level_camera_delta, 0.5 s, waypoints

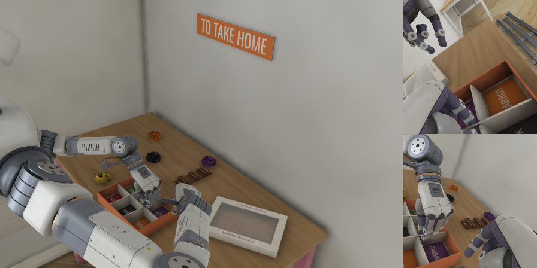R -56 776 859, -28 90 33, 9 -31 95, 6, tips 15 32 125, 15 62 125, 7 43 74, -10 40 66, -22 39 59. L -158 866 964, 7 99 -9, -75 11 65, 0, tips 15 -39 124, 17 -54 126, 7 -44 64, -10 -42 56, -22 -42 51. Base. Camera 905, 2 51 86, 100 -3 0

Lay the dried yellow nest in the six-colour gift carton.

R500500500500500500501t500500500i499500500m500500500r500500500l500500500 L500477500500500500506t500507500i499491499m500502506r500501506l500502504 B500499500
